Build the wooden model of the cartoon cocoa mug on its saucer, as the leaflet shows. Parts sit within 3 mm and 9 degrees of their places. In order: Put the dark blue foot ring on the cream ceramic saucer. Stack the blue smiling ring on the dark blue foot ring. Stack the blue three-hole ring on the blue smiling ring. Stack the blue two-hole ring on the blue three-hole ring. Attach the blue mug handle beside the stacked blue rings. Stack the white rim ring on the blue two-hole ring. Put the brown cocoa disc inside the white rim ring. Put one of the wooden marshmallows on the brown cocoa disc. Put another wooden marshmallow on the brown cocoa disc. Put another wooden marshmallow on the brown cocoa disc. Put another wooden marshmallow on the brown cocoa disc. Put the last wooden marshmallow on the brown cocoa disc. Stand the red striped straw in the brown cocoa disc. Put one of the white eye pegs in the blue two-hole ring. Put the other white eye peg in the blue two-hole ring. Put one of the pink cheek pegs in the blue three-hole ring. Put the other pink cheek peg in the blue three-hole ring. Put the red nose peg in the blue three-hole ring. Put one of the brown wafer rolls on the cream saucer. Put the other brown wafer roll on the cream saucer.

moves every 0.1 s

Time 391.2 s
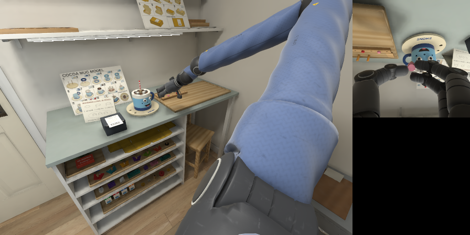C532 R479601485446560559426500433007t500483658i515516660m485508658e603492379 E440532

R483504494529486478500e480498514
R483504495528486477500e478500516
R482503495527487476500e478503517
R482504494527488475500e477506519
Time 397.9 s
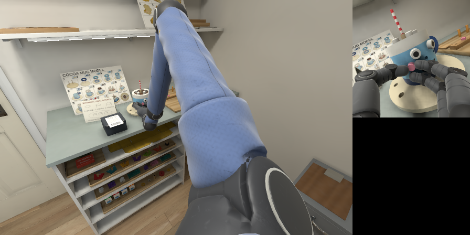C532 R441626489464501593582549531005t500484658i515516660m485506659e498499404 E440532

hold
hold
Rt500501500i500496498
Rt500501500i500499500
Rt500499500i500501500m500501500
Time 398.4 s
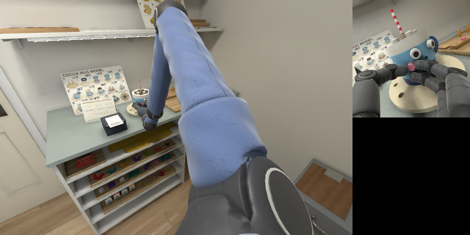C532 R441626489464501593582549531005t500483658i515516661m485506659e498499404 E440532

Rt500497500i500503500m500503500
Rt500496500i500504500m500505500
Rt500495500i500505500m500508500
Rt500498500i500502500m500510501
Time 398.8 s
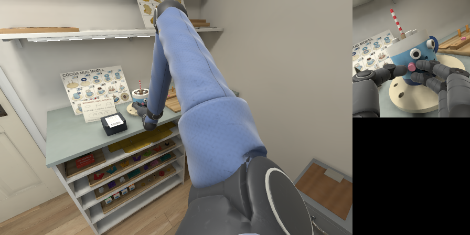C532 R441626489464501593582549531013t500479659i515520661m485510659e498499404 E440532

Ri500500499m500511501
Rm500510501
R501499499500500500500m500507500
R502499494i500499500m500505500
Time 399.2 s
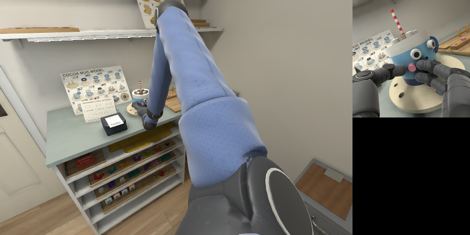C532 R441626489464502593582548531019t500479658i515520660m485521660e499499404 E440532

R505499483
R506498473
R506497470m500498500
R506498475m500496500
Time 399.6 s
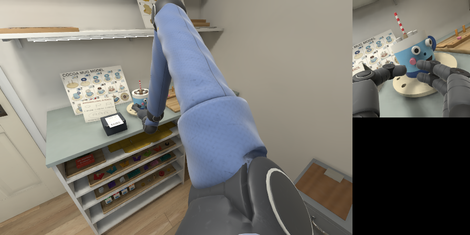C532 R443626480464502593582549531020t500479658i515520660m485523660e496497402 E440532

R504499487
hold
hold
hold
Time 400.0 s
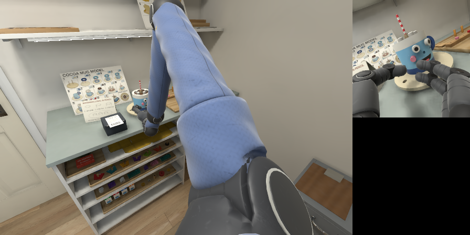C532 R444626477464502593582549531018t500479659i515519660m485520660e495497402 E440532

R510495503494500501500i500501500
R520492507488500502500e543484501
R525492509486501502500m500501500e567486504
R524495509486501502500t500499500e576492504
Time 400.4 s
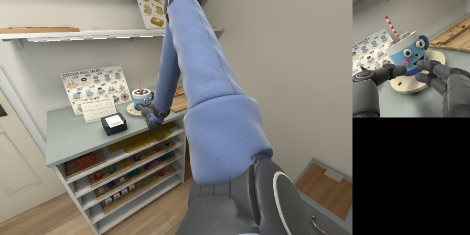C532 R451624480465514593581554523019t500479659i515520660m485520660e513491402 E440532

R523496509486501502500e571494500
R522496509486501502500
R523496509484501502500
R528496511482503502500
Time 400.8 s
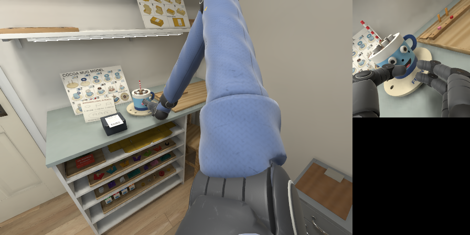C532 R461624485465532588579560509020t500478659i515520660m485521660e539486400 E440532

R533495513480504502500e536484485
R535496514479504502500e526482484
R538496517476506501500e521482483
R544497520473508501500e519486485
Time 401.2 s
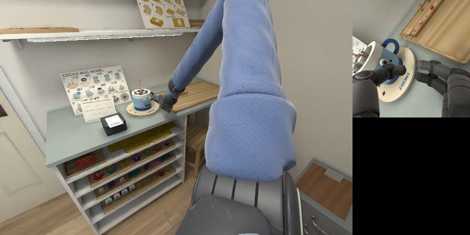C532 R475624492469557576578561485020t500478659i515520660m485521660e552478393 E440532

R548496522471510500500e522494490
R549497522471511499500e519504498
R548498522471512499500e508510505
R549498523471513498500e495515513
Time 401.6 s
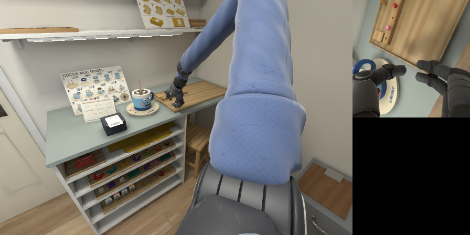C532 R496624502479584550573547450020t500478659i515520660m485521660e561477390 E440532

R549499523472513496500e483520520
R546500522473513495500
R539501519478512495500e474533528
R534501516482510494500e477538529
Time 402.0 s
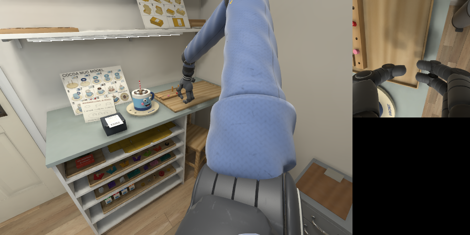C532 R514625510490598520564521426020t500478659i515520660m485521660e554485397 E440532

R531501513484509494500e476541529
R526503511486508495500
R519505509490506496500
R510503504495503497500
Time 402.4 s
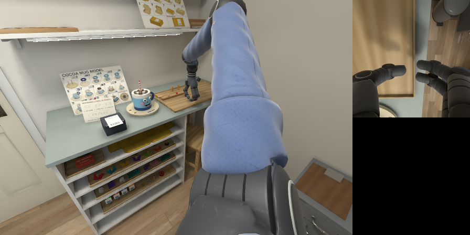C532 R527627515500600497554497416020t500478659i515520660m485521660e544497406 E440532

hold
hold
hold
B501500500
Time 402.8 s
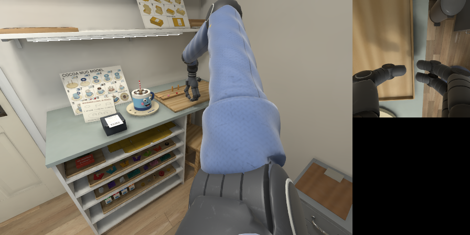C532 R528627516501600496553496415020t500478659i515520660m485521660e543498407 E440532

B507499501
B516497501
B527494502
B536492503
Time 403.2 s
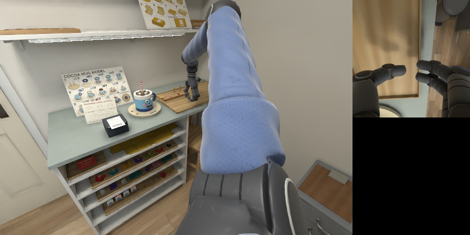C532 R527627517501600496553496415020t500478659i515520660m485521660e541499408 E440532

B543491503
B548490504
B551489504
B551489504
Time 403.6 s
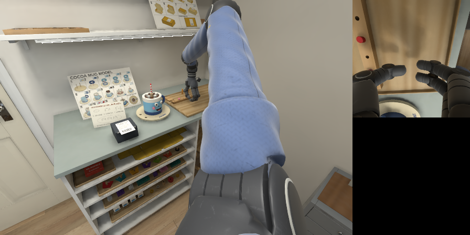C532 R528627516501600496553496415020t500478659i515520660m485521660e542499407 E440532

B549490504
B544491504
B537492504
B527494503
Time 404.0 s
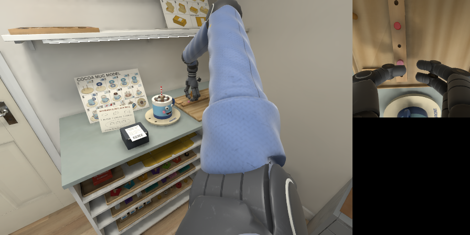C532 R529627516501600496553496415020t500478659i515520660m485521660e542498407 E440532

R502496497 B517496501
hold
hold
hold
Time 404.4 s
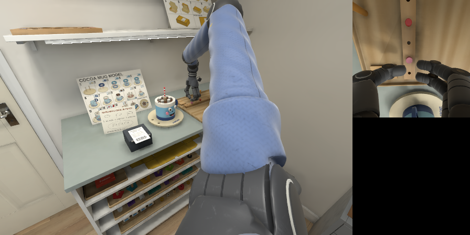C532 R529627515501600496553496415020t500478659i515520660m485521660e544498406 E440532

hold
hold
hold
hold
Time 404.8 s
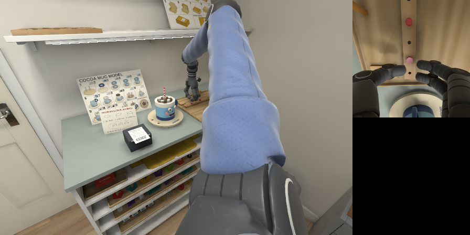C532 R528627516501600496553496415020t500478659i515520660m485521660e543499407 E440532

hold
hold
hold
R500508501
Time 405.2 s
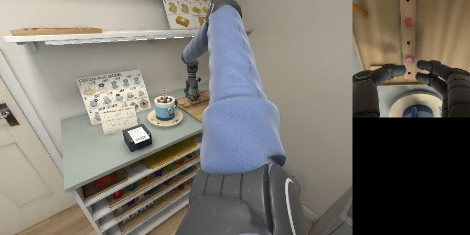C532 R528627516501600496553496415020t500478659i515520660m485521660e543498407 E440532

R500518504501500501500
R501521502
R501516499
R500507498
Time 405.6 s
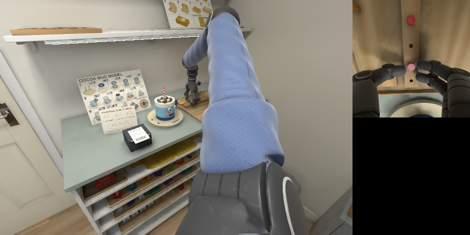C532 R528636517500600496553497415020t500478659i515520660m485521660e543504409 E440532

hold
hold
R500499498t500505500i500495500m500495500
hold
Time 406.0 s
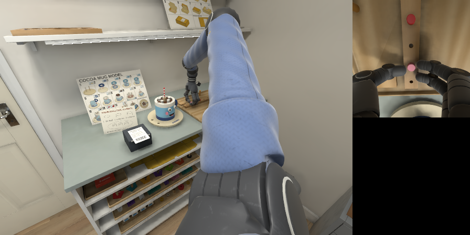C532 R528636517500600497553497415018t500479658i515520660m485520660e544504409 E440532

R499499498m500495500
Rt500503501i500501500m500495500
Rt500498501i500501500m500495500
Rm500495500
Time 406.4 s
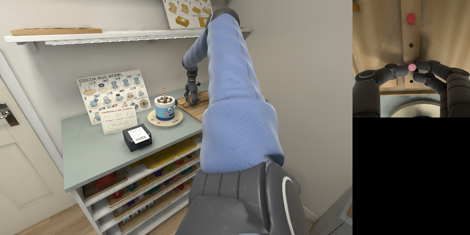C532 R528636518500600497553497415010t500483658i515519660m485514660e543504409 E440532

Rm500495500
Rm500495500
Rt500501500i500499500m500500499
Rt500503499i500497499m500499499
